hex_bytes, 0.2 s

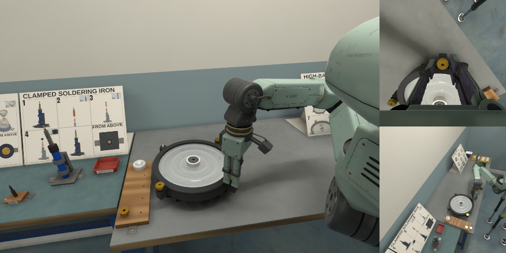R 116 392 425, 0 100 0, -59 0 -81, 32. Base. Camera 493, -2 47 88, 100 4 0

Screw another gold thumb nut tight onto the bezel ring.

8008008007FF8005E4D7A800800800
